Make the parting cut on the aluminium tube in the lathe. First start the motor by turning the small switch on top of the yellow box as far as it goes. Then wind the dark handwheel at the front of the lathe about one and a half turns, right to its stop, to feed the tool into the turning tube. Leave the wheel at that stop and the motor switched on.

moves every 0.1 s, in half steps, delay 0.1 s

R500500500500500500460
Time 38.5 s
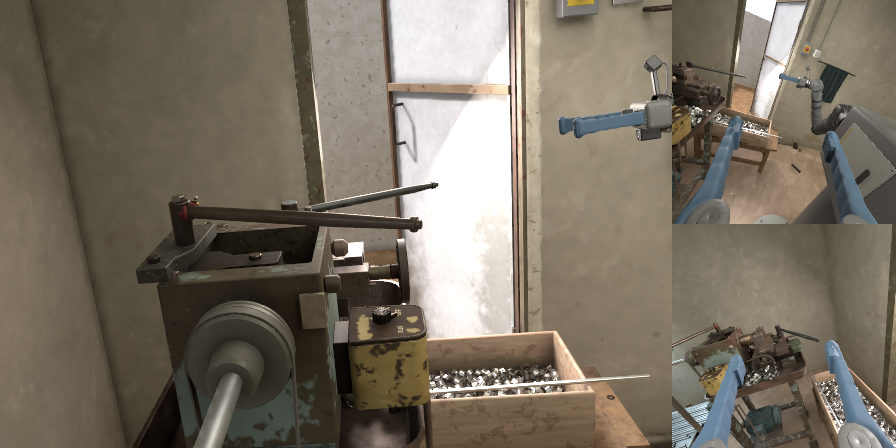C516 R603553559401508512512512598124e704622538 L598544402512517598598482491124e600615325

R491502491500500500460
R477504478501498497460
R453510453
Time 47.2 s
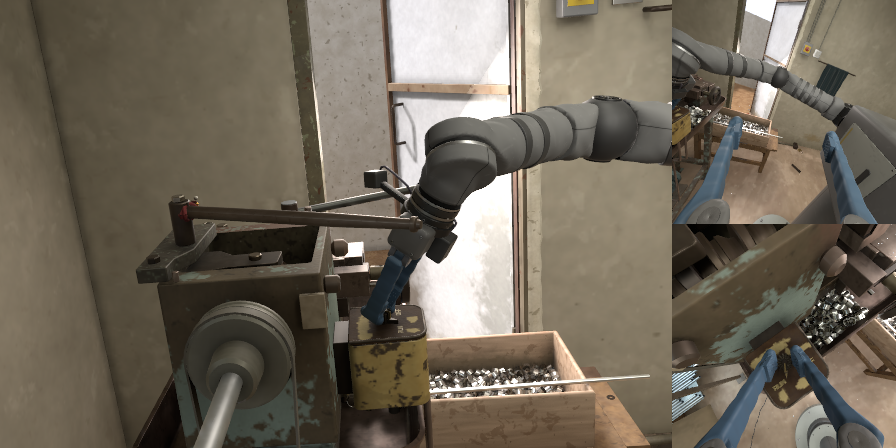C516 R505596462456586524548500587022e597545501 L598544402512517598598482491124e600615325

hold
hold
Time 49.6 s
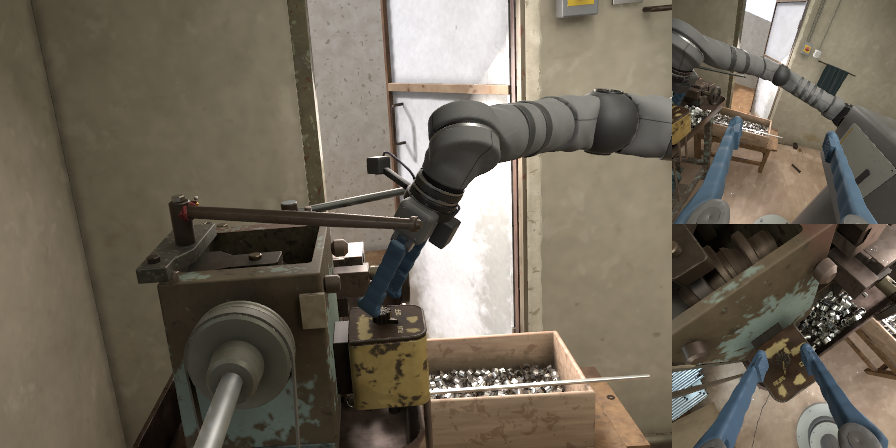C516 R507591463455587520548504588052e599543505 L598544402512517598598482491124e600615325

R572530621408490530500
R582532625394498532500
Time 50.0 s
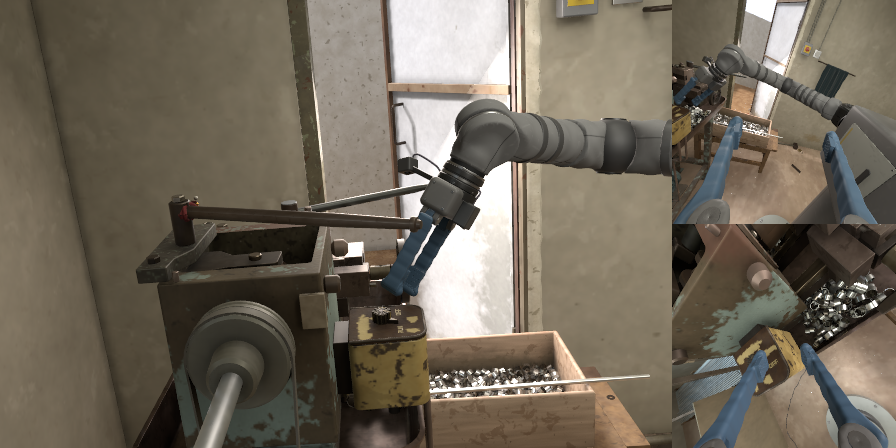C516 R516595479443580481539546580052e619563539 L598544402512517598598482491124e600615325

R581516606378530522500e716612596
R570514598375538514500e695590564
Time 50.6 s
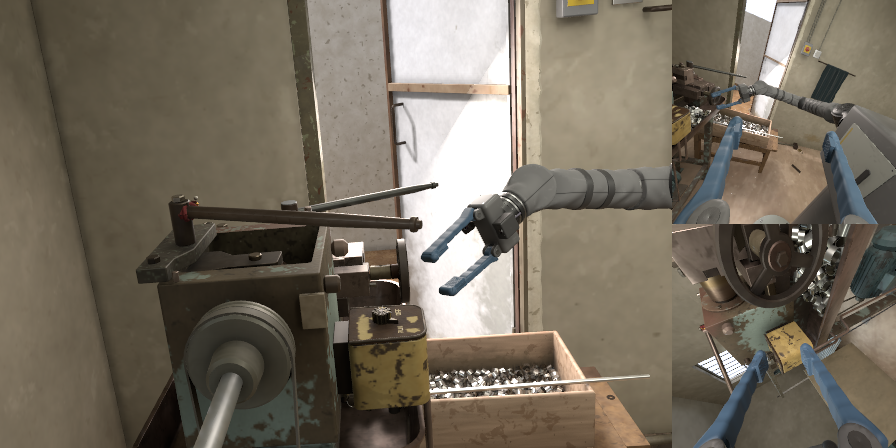C516 R532599501424530442539592496052e663589559 L598544402512517598598482491124e600615325

R511518578373554491540
R503522575374554488540
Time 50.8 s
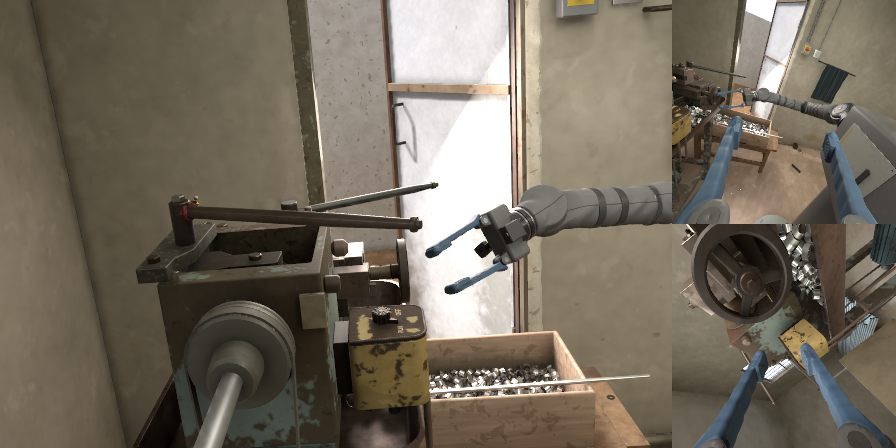C516 R534599507417513446538584462059e670596558 L598544402512517598598482491124e600615325

R496522574377552485540
R488524571377550481500
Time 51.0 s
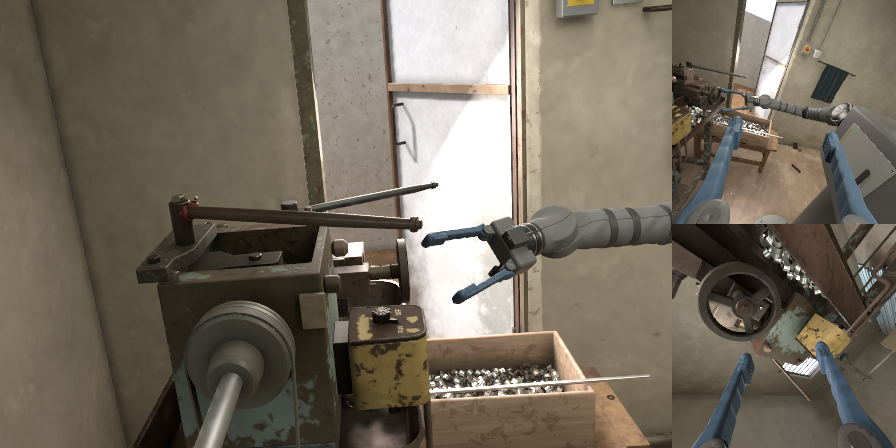C516 R535600512410499456533565432099e676605554 L598544402512517598598482491124e600615325

R478524569378548478500
R472524561388544476500
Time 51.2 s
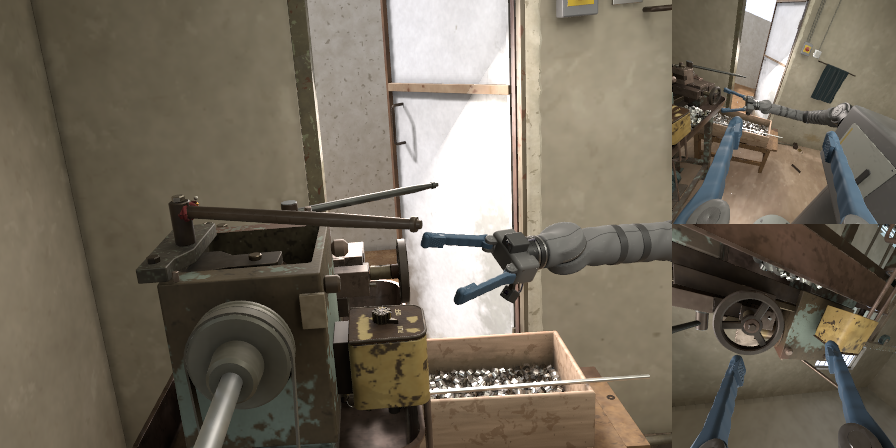C516 R534602518405492470525538411124e679611550 L598544402512517598598482491124e600615325

R468524551401540474500e471492504
R470520540422532478500e467484508
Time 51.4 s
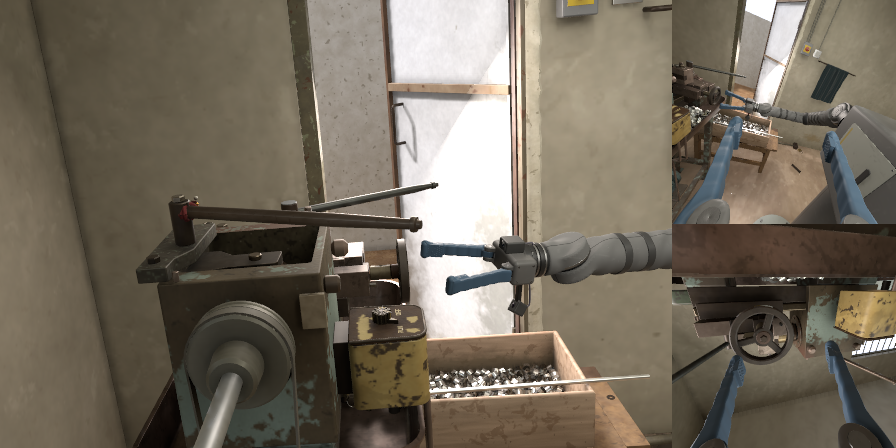C516 R532603523402491484515507401124e678613549 L598544402512517598598482491124e600615325

R474516529442526482500
R481510517464516488500
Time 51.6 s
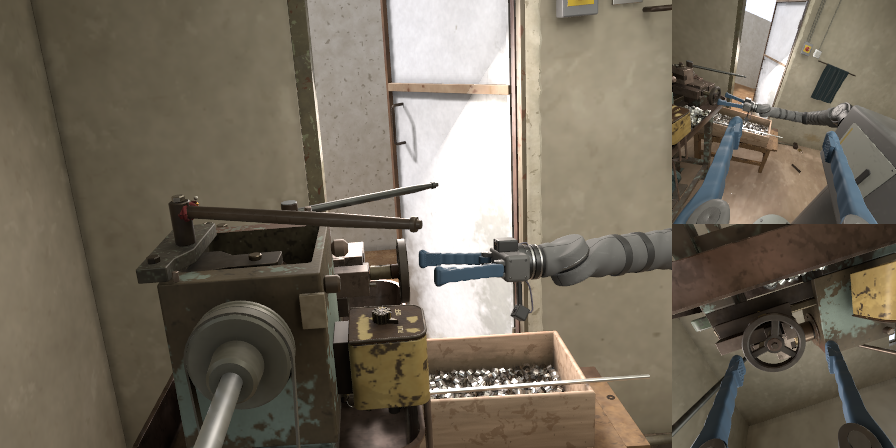C516 R529605526400495495506482402124e676611549 L598544402512518598598482491124e600615325

hold
hold
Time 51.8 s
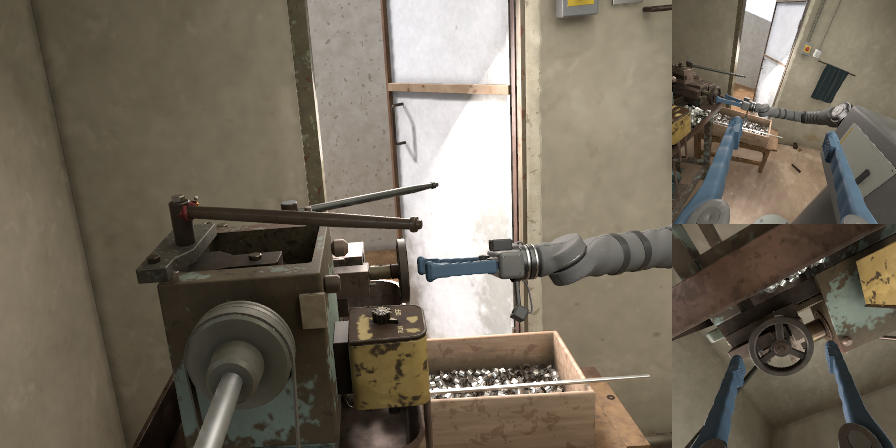C516 R528606528400498501499470405124e673611550 L598544402512518598598482491124e600615325

hold
hold
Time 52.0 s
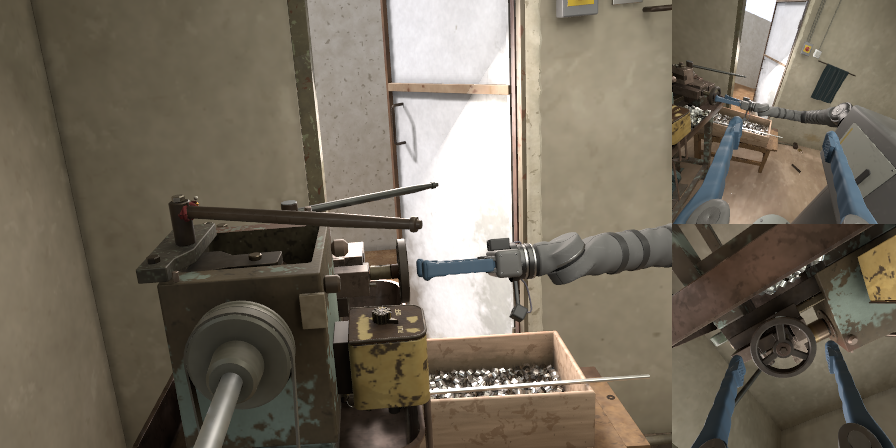C516 R527606528400500502498467406124e673610550 L598544402512518598598482491124e600615325

hold
hold
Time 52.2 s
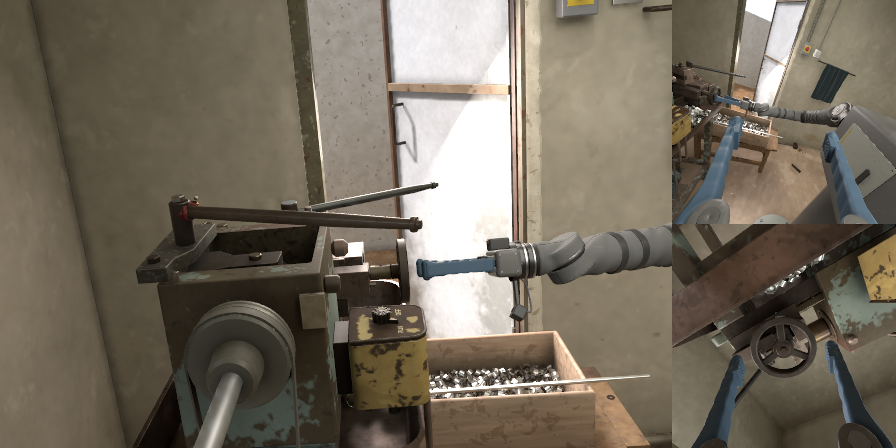C516 R527606528400500502498467406124e673610550 L598544402512518598598482491124e600615325

hold
hold
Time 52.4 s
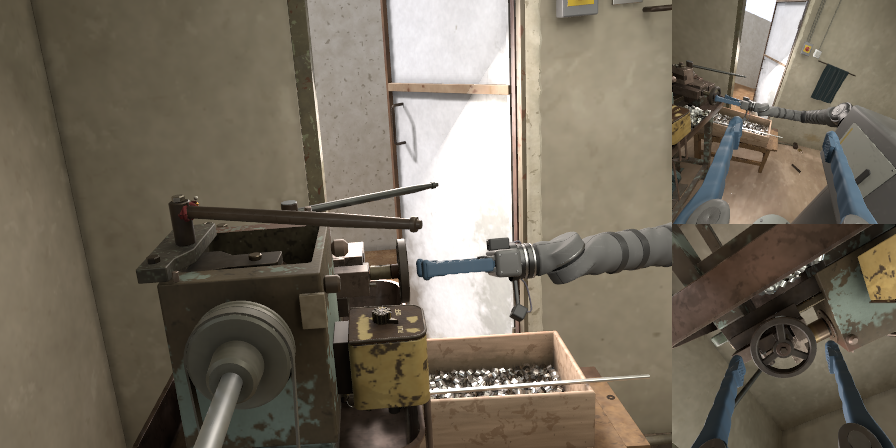C516 R527606528400500502498467406124e673610550 L598544402512518598598482491124e600615325

hold
hold
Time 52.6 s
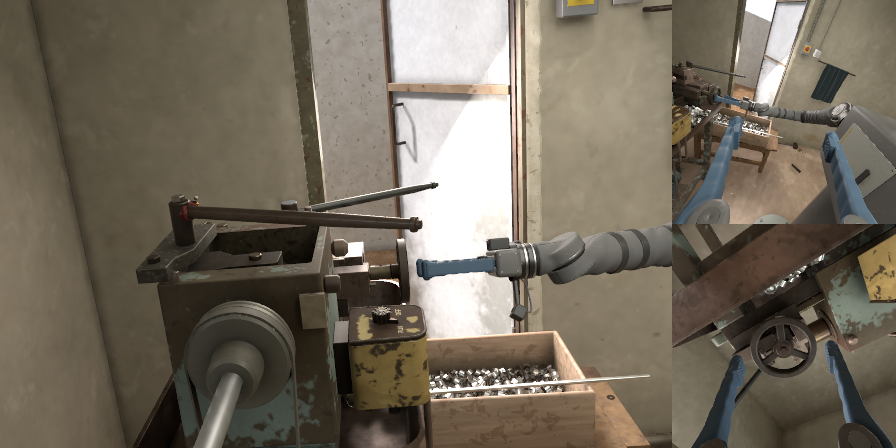C516 R527606528400500502498467406124e673610550 L598544402512517598598482491124e600615325

hold
hold
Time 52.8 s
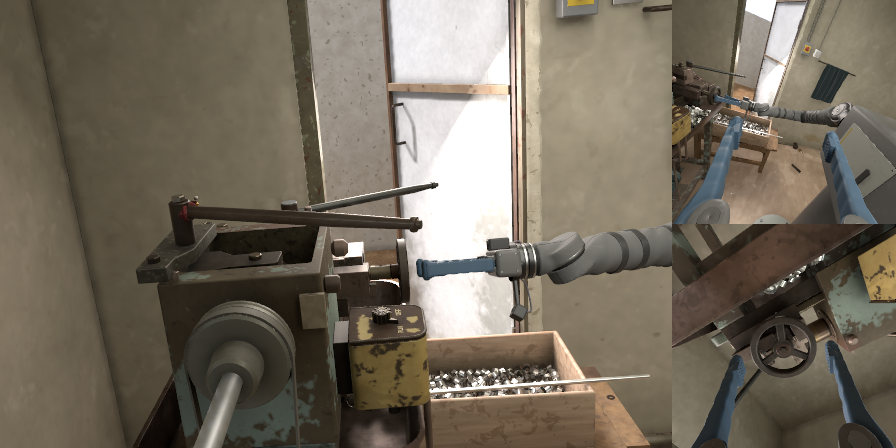C516 R527606528400500502498467406124e673610550 L598544402512517598598482491124e600615325

hold
R487502501
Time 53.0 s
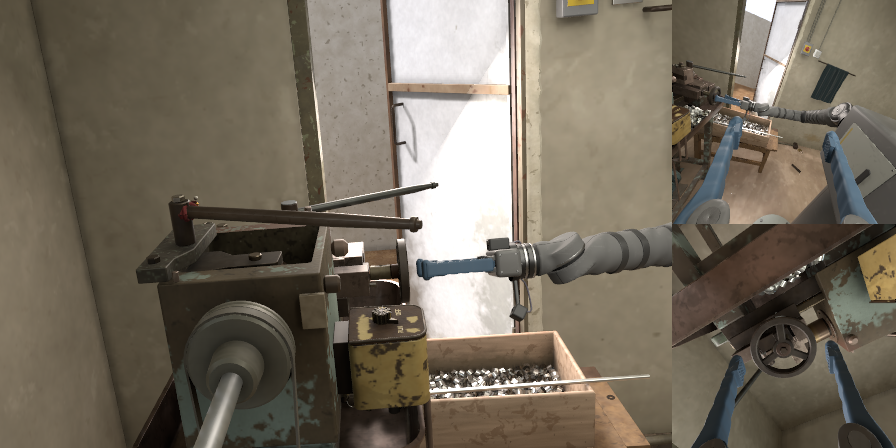C516 R527606528400500502498467406124e673610550 L598544402512517598598482491124e600615325

R473502503
R462502504498500501500
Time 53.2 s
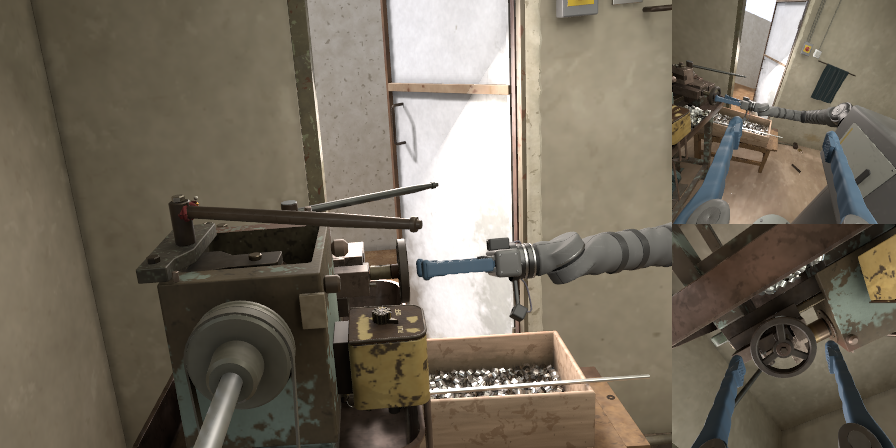C516 R527606529400500502498467406124e672610550 L598544402512517598598482491124e600615325

R457500502
R460500503
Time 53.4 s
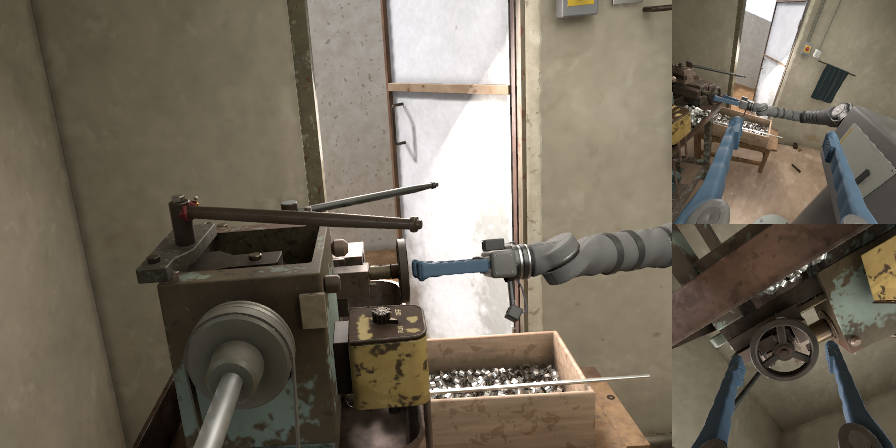C516 R524607529400500502498467406124e670611549 L598544402512518598598482491124e600615325

R463500501500502500460
R474500501500500500460
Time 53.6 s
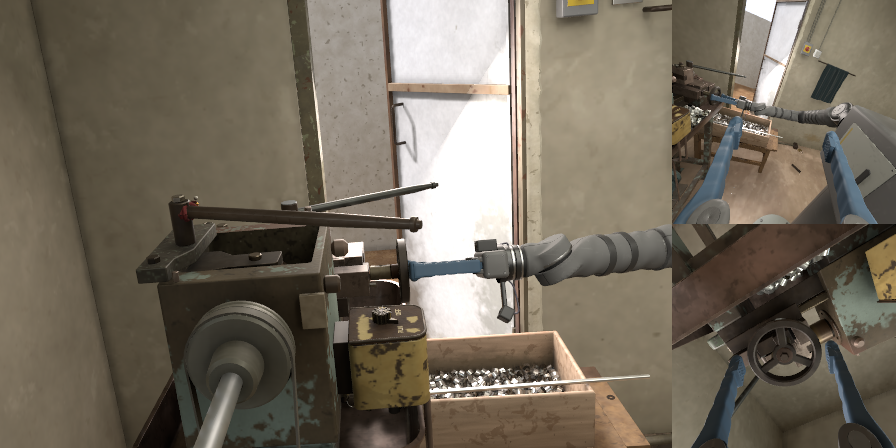C516 R521606529400500502498466406124e667611548 L598544402512518598598482491124e600615325

R485500500500500500460
hold
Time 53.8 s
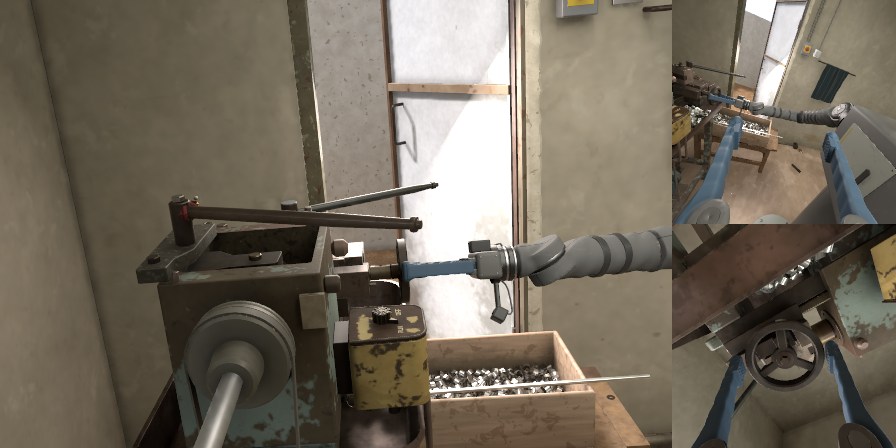C516 R518607529400500503498466406124e665612547 L598544402512518598598482491124e600615325

hold
R499500503500502500490
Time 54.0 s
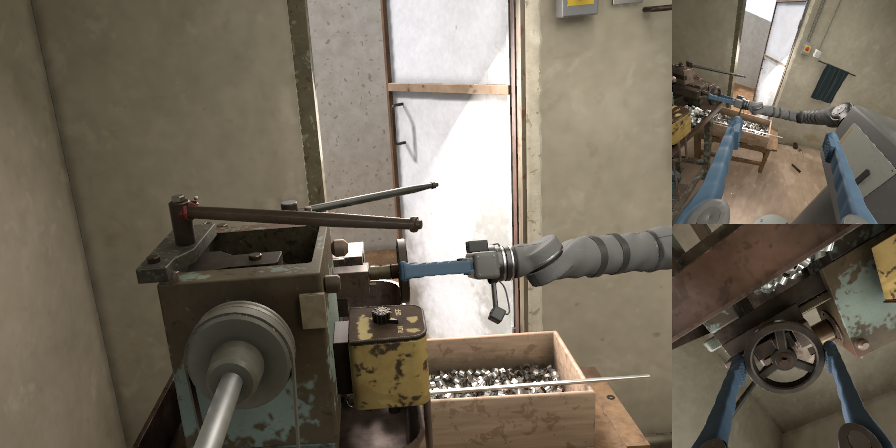C516 R518606529400499502498466406117e664612547 L598544402512518598598482491124e600615325

R499500503504502500490
R499502503523502498490
